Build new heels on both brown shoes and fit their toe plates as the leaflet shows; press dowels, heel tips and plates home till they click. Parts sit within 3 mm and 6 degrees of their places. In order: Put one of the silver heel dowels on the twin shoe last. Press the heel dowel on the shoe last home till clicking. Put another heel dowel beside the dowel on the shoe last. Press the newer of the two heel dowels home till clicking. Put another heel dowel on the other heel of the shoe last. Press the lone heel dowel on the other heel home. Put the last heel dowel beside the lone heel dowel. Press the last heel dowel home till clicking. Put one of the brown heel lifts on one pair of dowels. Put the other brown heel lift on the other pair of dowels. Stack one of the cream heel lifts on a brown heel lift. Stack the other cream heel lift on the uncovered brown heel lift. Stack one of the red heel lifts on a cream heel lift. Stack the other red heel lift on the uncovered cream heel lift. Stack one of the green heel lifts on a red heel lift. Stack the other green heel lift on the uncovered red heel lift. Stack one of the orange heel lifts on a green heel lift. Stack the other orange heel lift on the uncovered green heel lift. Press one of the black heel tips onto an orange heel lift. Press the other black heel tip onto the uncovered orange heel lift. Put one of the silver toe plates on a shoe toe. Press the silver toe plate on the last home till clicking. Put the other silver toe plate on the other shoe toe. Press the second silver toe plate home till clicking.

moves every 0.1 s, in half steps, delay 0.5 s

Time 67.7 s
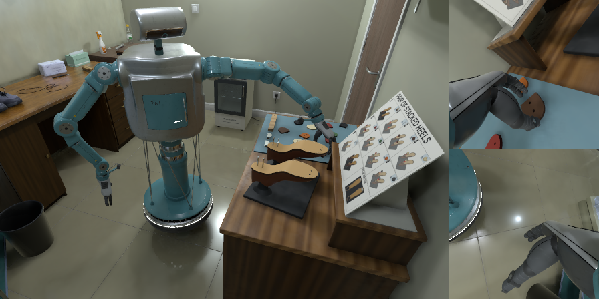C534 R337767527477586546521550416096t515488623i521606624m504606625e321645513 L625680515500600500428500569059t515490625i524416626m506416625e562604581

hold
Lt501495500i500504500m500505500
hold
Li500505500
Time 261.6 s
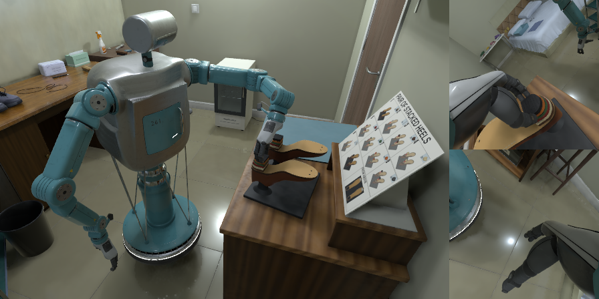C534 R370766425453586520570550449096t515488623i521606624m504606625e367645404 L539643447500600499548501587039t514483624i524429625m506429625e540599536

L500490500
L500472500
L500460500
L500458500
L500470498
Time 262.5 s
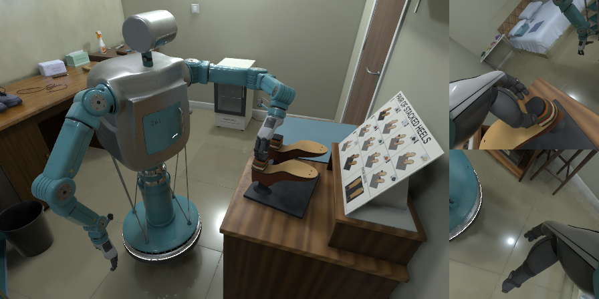C534 R370766425453586520570550449096t515488623i521606624m504606625e367645404 L539638447499600499548501588045t515484624i524423625m506424625e540597536

Li499498500
Lt501506501i498491502m499509497
Lt500517501i495481501m499525480
Lt500524499i494477499m499532460
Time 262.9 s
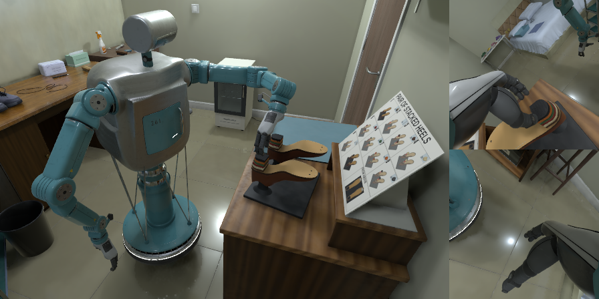C534 R370766425453586520570550449096t515488623i521606624m504606625e367645404 L539634447499600499548501587045t515484624i524423625m506424625e540596535

Lt500522498i494480497m500521460
Li498489497m500508473
Li497496498m501502489
Lt500502499m501502493
Lm501501495
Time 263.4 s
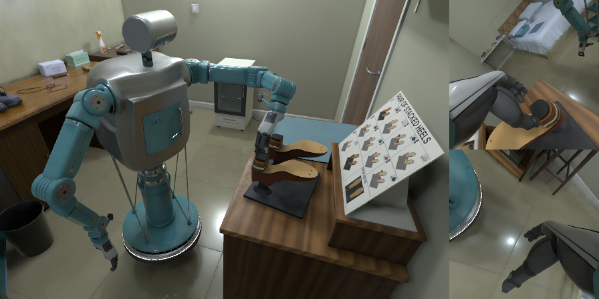C534 R370766425453586520570550449096t515488623i521606624m504606625e367645404 L539634447499600499548501587054t515494626i521410627m506441614e540596535

hold
hold
hold
hold
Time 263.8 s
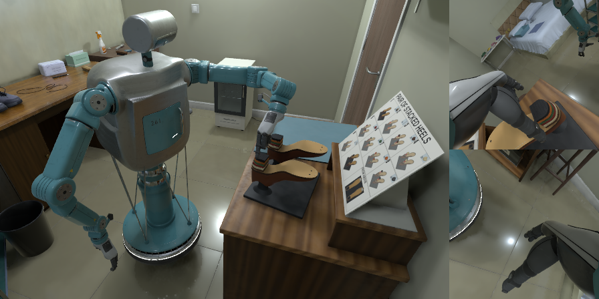C534 R370766425453586520570550449096t515488623i521606624m504606625e367645404 L539634447499600499548501587069t515511623i517398625m506456579e540596535

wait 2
L506502525500494500500t500495502i500501500
L512506557500486500500t500491502i500502500
L521506595500472500500t500490501i500503500e506496611
L525504620500460500500t500491500i500503499
L526500633500452500500t500492499i500505499
L526502635500446500500t500495500
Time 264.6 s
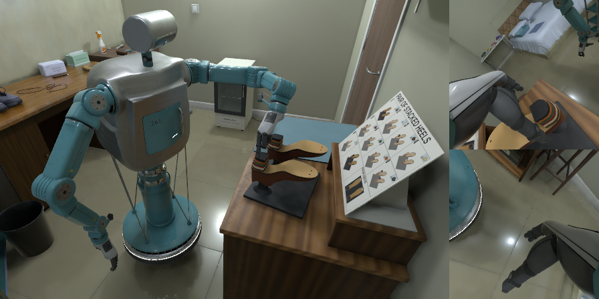C534 R370766425453586520570550449096t515488623i521606624m504606625e367645404 L539634447499600499548501587069t515512623i515399625m506457574e540596535

L528502633500440500500t500494497i500507492
L528504633500436500500t500492491i500509486
L527510631500434502500t501488483i501511482
L527520631500432502500t501491485i501509488
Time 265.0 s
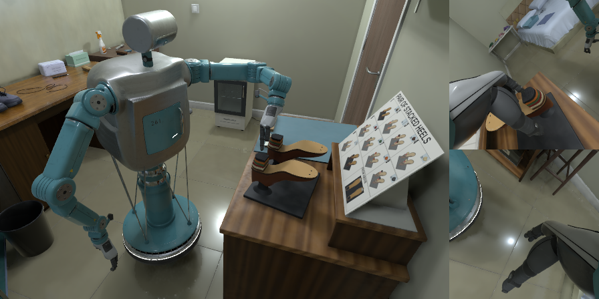C534 R370767425453586520570550449096t515488623i521606624m504606625e367645404 L543635464500600499531501595056t515502624i515405627m506457574e541595556

L526536627500430500500t501490490i501509494
L525552620502430500500t500497497i500503499
L524568614500434500500t500496499i500503500
L525578608500436500500i500502500e436496549
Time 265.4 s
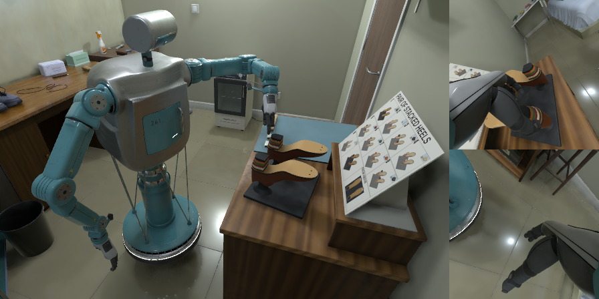C534 R370766425453586520570550449096t515488623i521606624m504606625e367645404 L549635492501600498490502599042t515493621i516416620m506457574e531594586

L521582608500438500500t500491498i501509497m500500498
L521580606500442500500t500497500i500501500m500499500
L521582606500448500500t501495498i501506498m500500499
L522578602500456500500t500502501i499496502m500500501
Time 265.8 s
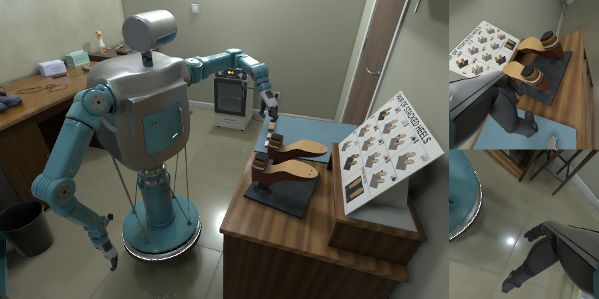C534 R370766425453586520570550449096t515488623i521606624m504606625e367645404 L554642518502600499443502582025t517481607i517427607m506457574e514593607

L518562581500468498500
L512542555500482498500t500503501
L505522527500492500500
hold
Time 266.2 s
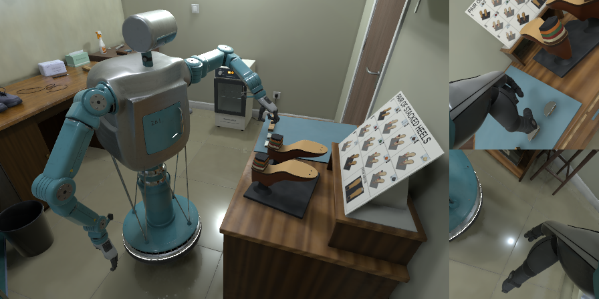C534 R370766425453586520570550449096t515488623i521606624m504606625e367645405 L559658541502600499413502550016t516476606i517432606m506457573e502592615

hold
hold
hold
hold
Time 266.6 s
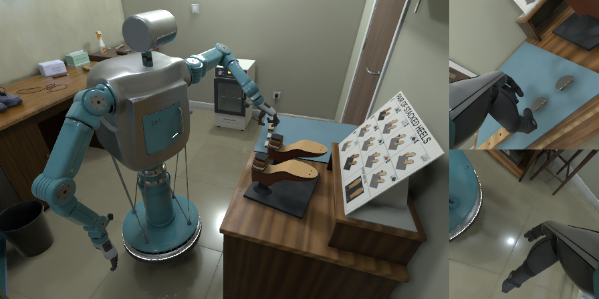C534 R370766425453586520570550449096t515488623i521606624m504606625e367645405 L563671557503600499404503528020t516477606i517429608m506457574e499591617

hold
L508518487
L515538476500502498500
L517548473
L514546478500502500500
L506536487
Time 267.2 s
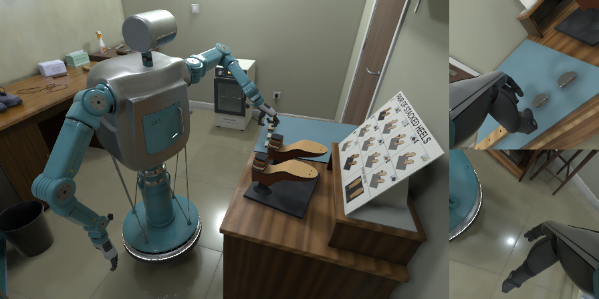C534 R370766425453586520570550449096t515488623i521606624m504606625e367645404 L563672559502600499404503527020t517478606i517428608m506457574e499591617

L501528496
L500518500
hold
L500504500
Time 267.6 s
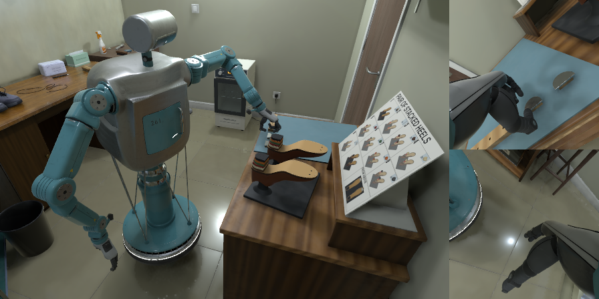C534 R370767425453586520570550449096t515488623i521606624m504606625e367645404 L566680554503600499404503528020t517478606i517428608m506457574e505593614

hold
hold
hold
Lt501495500i501505500
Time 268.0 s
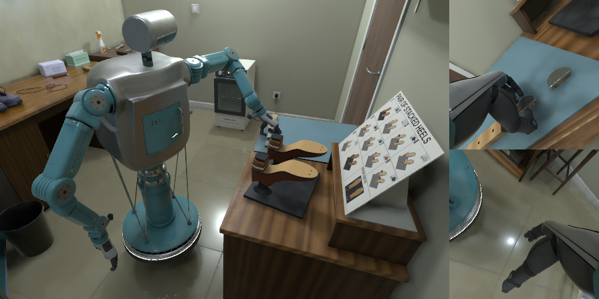C534 R370766425453586520570550449096t515488623i521606624m504606625e367645404 L566685553503600499404503528020t517478606i517428608m506457574e509595611

hold
Li501505500
Lt500498500i500505500
Lt500499500i501505500
Lt500498500i501505500
Lt500501500i500501500
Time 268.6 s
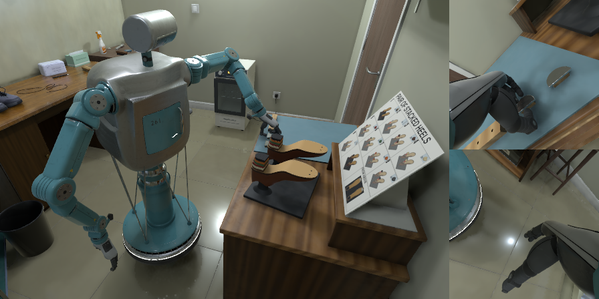C534 R370767425453586520570550449096t515488623i521606624m504606625e367645405 L566685553503600499404503528019t517477606i517429608m506457574e509595611

Lt500499499i500502498m500500499
Lt500497498i500504497m500500497
hold
Lt500496499i501504499m500500497
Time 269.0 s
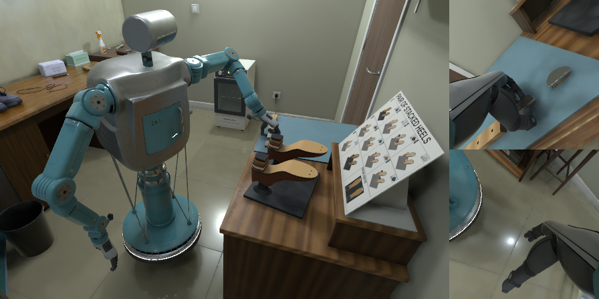C534 R370767425453586520570550449096t515488623i521606624m504606625e367645405 L566685553503600499404503528012t517473606i518436608m506457574e509595611

Lm500500497
L500486500i501505499m500500497
L500464500m500500497
L505446485
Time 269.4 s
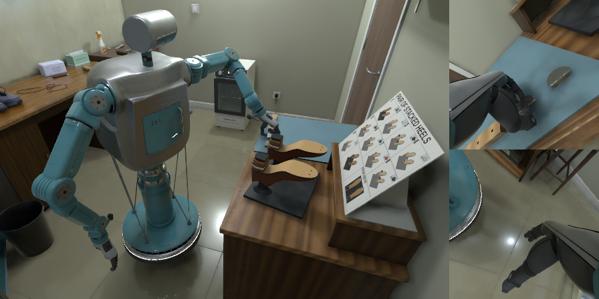C534 R370767425453586520570550449096t515488623i521606624m504606625e367645404 L566685553503600499404503528011t518473606i518437607m507457573e509595611

L514440456500502500500m500500497
L526436427500506500500
L531428408500508500500
L533420400500508500500m500500497
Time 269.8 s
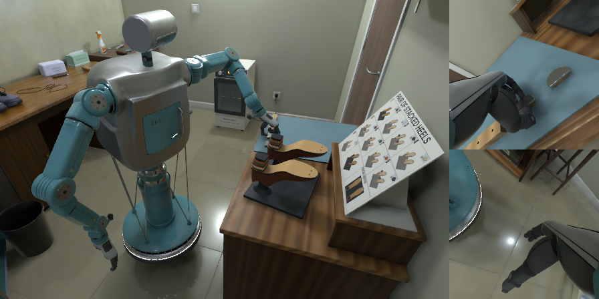C534 R370767425453586520570550449096t515488623i521606624m504606625e367645405 L566684553503600499404503528009t518471606i518437608m507457569e509595611

L533418398500508500500
L533418398500510500500
L535418399500510498500m500499499e561488434
L535420399498510498500e559484423
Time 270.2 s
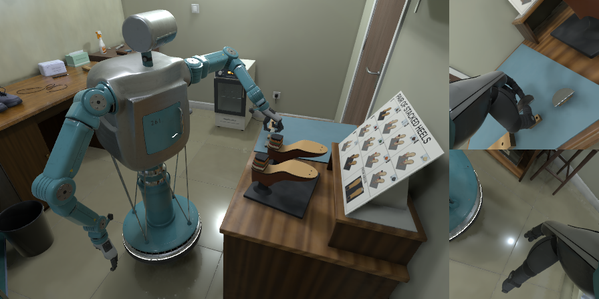C534 R370766425453586520570550449096t515488623i521606624m504606625e367645405 L569673545503600499405503530009t518471606i518437608m507456566e510594610

L536424395498510498500e556480417
L535440388500510500500
L538454381500510500500
L541478377500510500500
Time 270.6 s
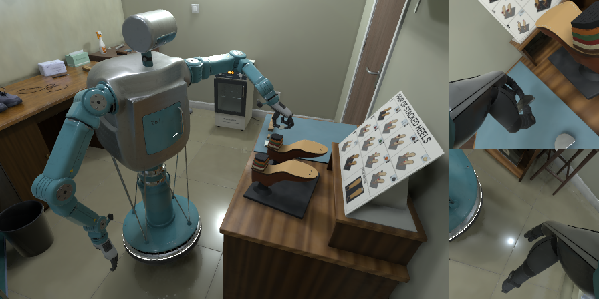C534 R370766425453586520570550449096t515488623i521606624m504606625e367645404 L576656524503600499407503536009t518471606i518437608m507456563e521596600

L541500377498508498500
L536516393498506498500e521502394
L526524423e510504423
L516520458
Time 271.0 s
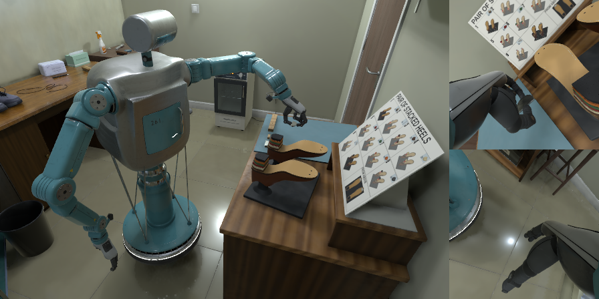C534 R370766425453586520570550449096t515488623i521606624m504606625e367645405 L583641502503600499410503543010t518471606i518437608m507456563e533592582

L507514485
hold
hold
L500500502
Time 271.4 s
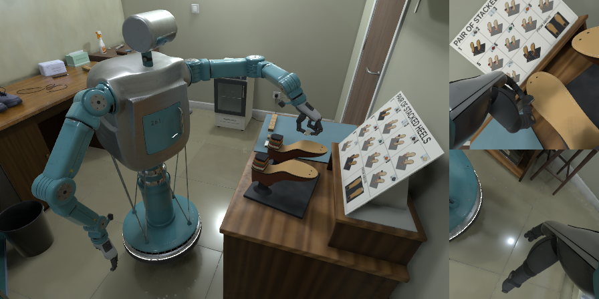C534 R370767425453586520570550449096t515488623i521606624m504606625e367645405 L591639478502600499412503548010t518471606i518437608m507456563e540591558

hold
hold
hold
L508502487500502500500
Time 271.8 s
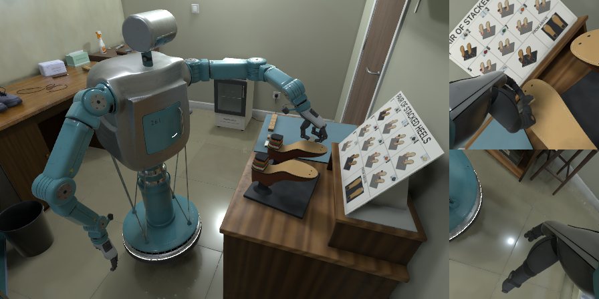C534 R370767425453586520570550449096t515488623i521606624m504606625e367645405 L593642472503600498412503548010t518471606i518437608m507456563e541592552

L517502475500504500500
L521504465500504500500
L521504463500504500500
L520504469
L517502475500502500500
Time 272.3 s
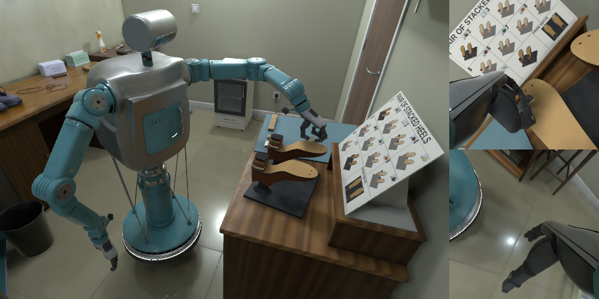C534 R370767425453586520570550449096t515488623i521606624m504606625e367645405 L593642472503600498412504548010t518471606i518437608m507456563e541592552

L513504486
L511508496
L512510502
L510510502
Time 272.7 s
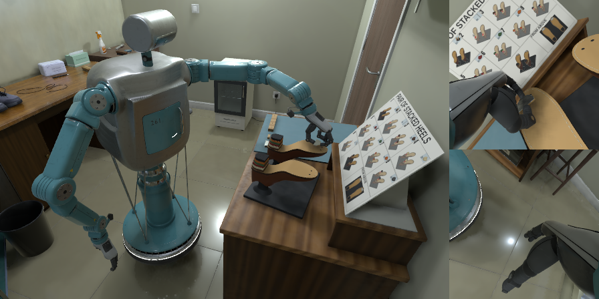C534 R370766425453586520570550449096t515488623i521606624m504606625e367645405 L597643465503600498414503551010t518471606i518437608m507456563e541593544

L506508499
L500506498
hold
hold
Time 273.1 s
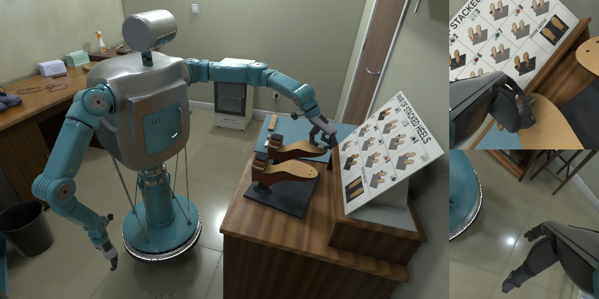C534 R370766425453586520570550449096t515488623i521606624m504606625e367645405 L600644463503600498414503551010t518471606i518437608m507456563e540594539

hold
hold
hold
Lt500499500i500503499
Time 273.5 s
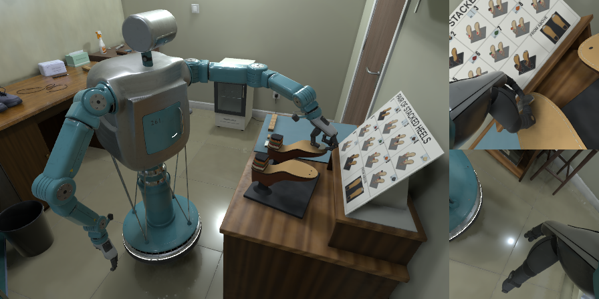C534 R370766425453586520570550449096t515488623i521606624m504606625e367645405 L601645462503600498414503551009t518470606i518437608m507456563e540595538

Lt500501500i500501500
Li500499500
Lt500502500i500499500
Lt500503500i500498499
Lt500503501i500498500
Lt500501500i500498500
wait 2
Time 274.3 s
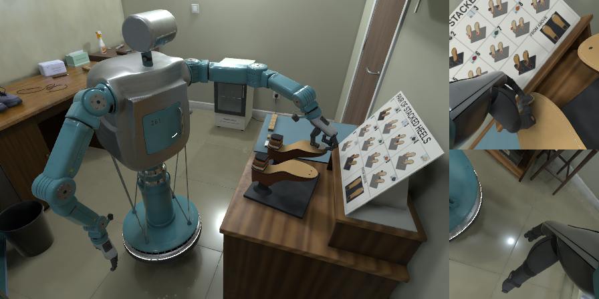C534 R370767425453586520570550449096t515488623i521606624m504606625e367645405 L601645462503600498414503551011t518471606i518435609m507456563e540595538

Lm500501505
L500496500i500500499m500501506
L500486500502500502500m500499507
L495482503m500500506
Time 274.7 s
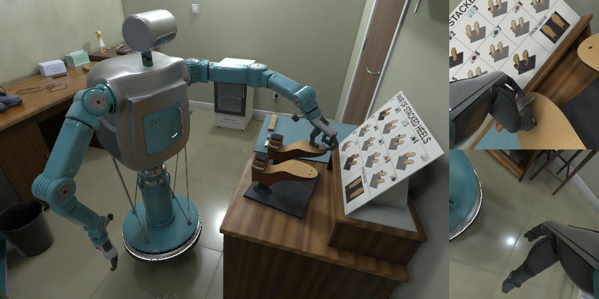C534 R370767425453586520570550449096t515488623i521606624m504606625e367645405 L600646463503600498414503551015t518474607i518433609m507456563e540595538

L486486510m500500505
L481494517m500501504
L481500517500500502500
L486502512
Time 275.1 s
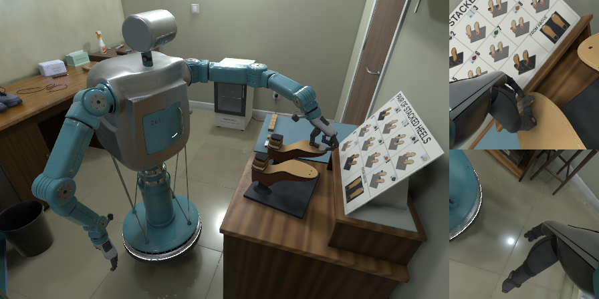C534 R370767425453586520570550449096t515488623i521606624m504606625e367645405 L600645463503600498414503551014t518474606i518432609m507457567e540595538

L493502505
hold
hold
hold
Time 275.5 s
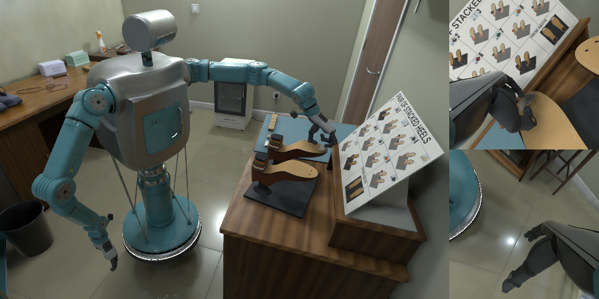C534 R370766425453586520570550449096t515488623i521606624m504606625e367645405 L598643464502600499414502551014t518474606i518432608m507456573e540593541

L500508500
L502516498e501500496
L502522498
L502522498
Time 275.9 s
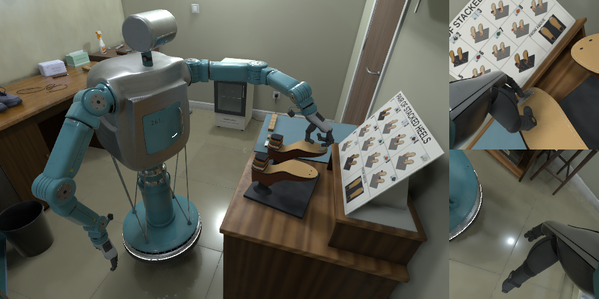C534 R370767425453586520570550449096t515488623i521606624m504606625e367645405 L596643466501600499414501551014t518474606i518432608m507457574e541593544

L500526500
L500532500i499498503
L500532500i499497504
Li498496505
L496518501t499500500
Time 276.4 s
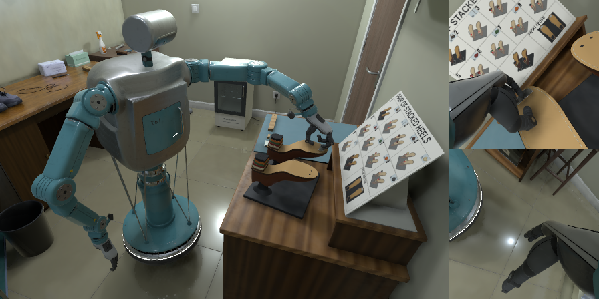C534 R370767425453586520570550449096t515488623i521606624m504606625e367645404 L597645466501600499414502551013t518474606i518434606m507457574e541594543

L493506503i498494506
L493494503i498494506
L498484502i498494505
L500486500
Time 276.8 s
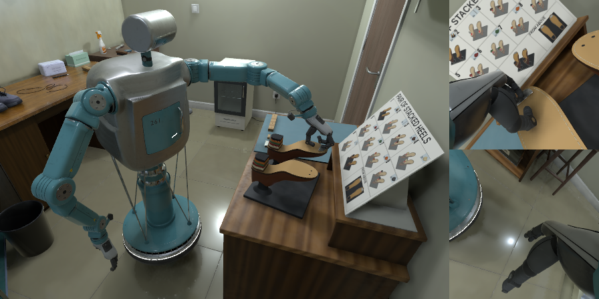C534 R370767425453586520570550449096t515488623i521606624m504606625e367645405 L597646465503600497414504551012t518473606i518435604m507457574e541594543

Li500499500
Li500503497
Li501504497
hold
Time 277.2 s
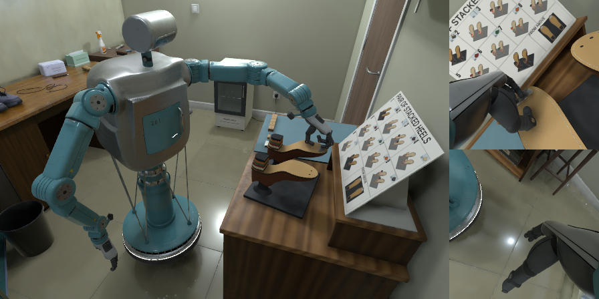C534 R370767425453586520570550449096t515488623i521606624m504606625e367645404 L596645466502600498414502551014t517473606i517433608m507457574e541594544

L500496500
L500492500
L491480517t500501500i500499499
L476466544502498500500
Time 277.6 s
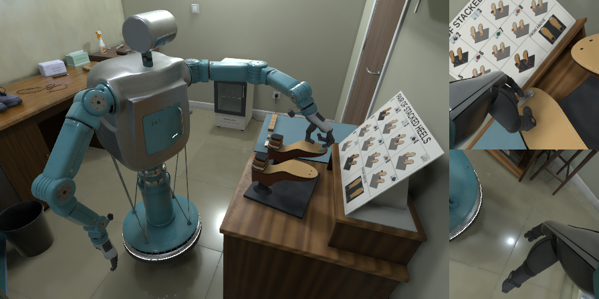C534 R370766425453586520570550449096t515488623i521606624m504606625e367645404 L596643466501600499414502551016t517474606i516430610m507457574e541593544

L462462576500494500500t500502500e496476591
L449470598500492500500i500499500
L441488613500492500500t500502500i500498500
L438502617500492500500
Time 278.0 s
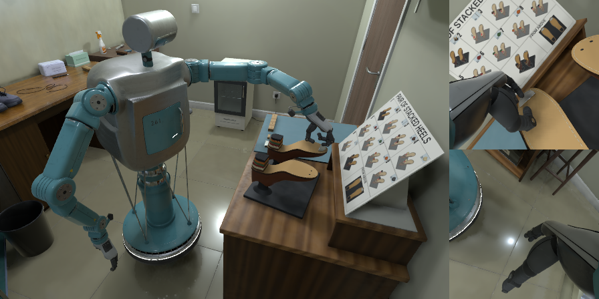C534 R370766425453586520570550449096t515488623i521606624m504606625e367645404 L596642466501600499414501551014t517474606i517432608m507457574e541593544

L441516613502490502500t500502500
L441534609502488502500
L444556604502488502500i500499500
L450576597500490500500t500501500
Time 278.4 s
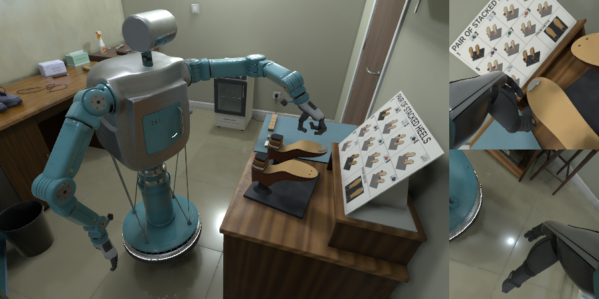C534 R370766425453586520570550449096t515488623i521606624m504606625e367645405 L589635479502600499413502548016t517475606i517431607m507457574e540589560

L454586587500490500500
L454590583500490500500
L454590583502490502500
L456590585502492502500
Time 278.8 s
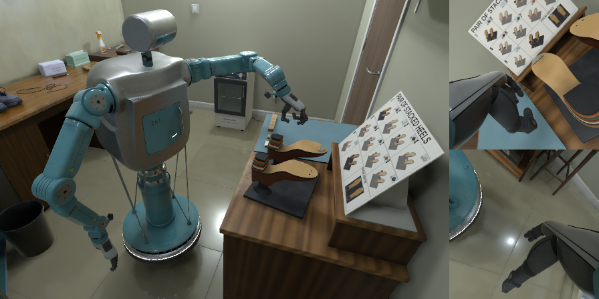C534 R370767425453586520570550449096t515488623i521606624m504606625e367645405 L577638503502600499409503542019t517477606i517430607m507457574e532592584

L460578572500494500500
L470558553e467500526
L482534531500498500500e479502514
Le491502504
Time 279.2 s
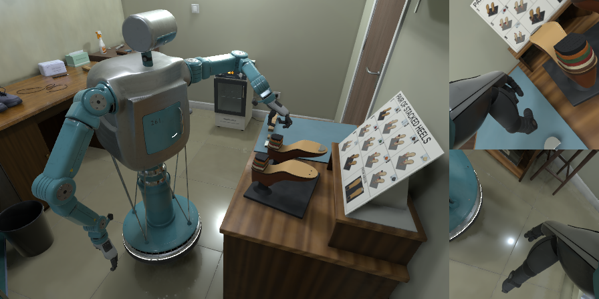C534 R370766425453586520570550449096t515488623i521606624m504606625e367645405 L567655522503600499406503535020t517478606i517429607m507457574e521595600

hold
hold
hold
hold
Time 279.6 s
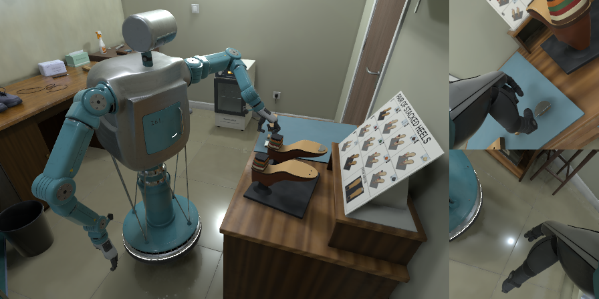C534 R370766425453586520570550449096t515488623i521606624m504606625e367645404 L559671536503600499405503531020t517478606i517429607m507457574e512595609

hold
hold
L504520489
L508540479500498500500
L508550477
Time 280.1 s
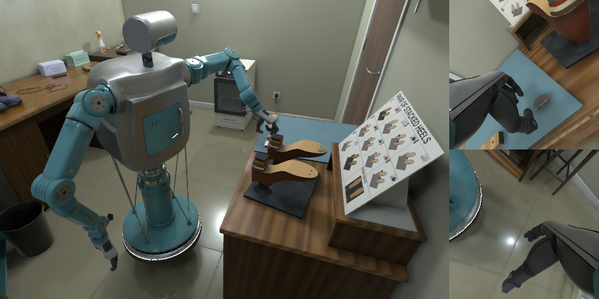C534 R370766425453586520570550449096t515488623i521606624m504606625e367645404 L558672538503600500405503530020t517478606i517429607m507457574e511595609

L508546481500498500500
L504538489
L501528496
L500518500
L500508500
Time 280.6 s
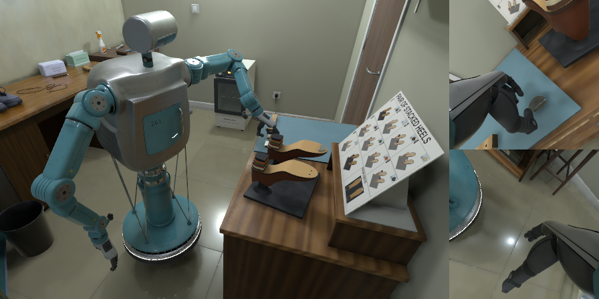C534 R370767425453586520570550449096t515488623i521606624m504606625e367645404 L559677535503600500405503530020t517478606i517429607m507457574e514597607

hold
hold
L500500500t500497500i500502500
Lt500495500i500505500
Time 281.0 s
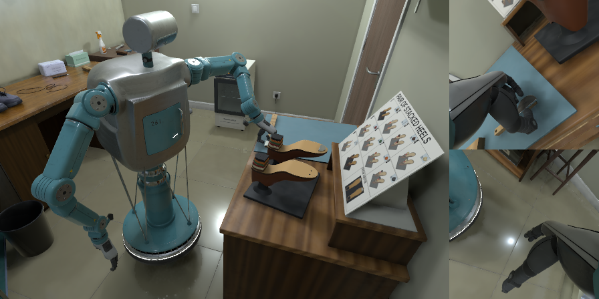C534 R370766425453586520570550449096t515488623i521606624m504606625e367645404 L560685533503600500404503529020t517478606i517429607m507457574e519599602

hold
Li500504500
Li500504500
Lt501498500i501504500
Lt501498500i501505500
Lt500501500i500501500
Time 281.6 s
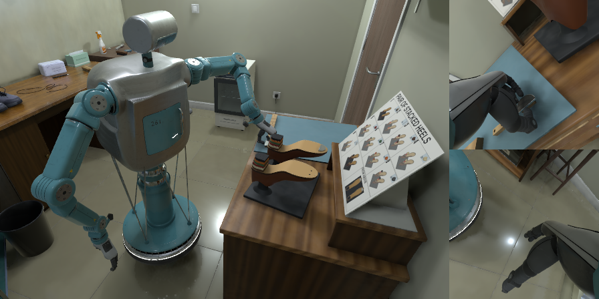C534 R370766425453586520570550449096t515488623i521606624m504606625e367645404 L560685533503600500404503529017t517476606i517431607m507457574e519600602

Lt500499499i500502499m500500499
Lt500497498i500503498m500500497
hold
Lt500496499i501504499m500500497
